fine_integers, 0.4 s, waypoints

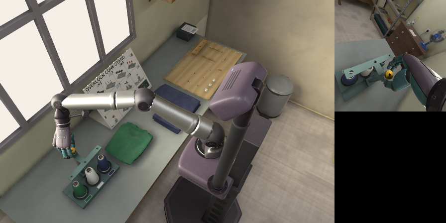R 567 389 268, 1 -2 -100, -53 85 -2, 33, tips 15 23 124, 24 71 125, 6 71 125, -9 40 66, -21 39 60. Base. Camera -122 676 1363, 32 -51 -79, -84 -54 1
56748,38871,26796,-8699,30148,-320,3348,1509,2273,12437,2384,7118,12524,636,7124,12546,-946,4028,6587,-2145,3922,5954,0,0,0

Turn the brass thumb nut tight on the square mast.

56794,38865,26725,-8697,30184,-329,2545,1509,2773,12437,2384,6618,12524,636,6623,12546,-947,4032,6602,-2130,3921,5959,7,-7,2
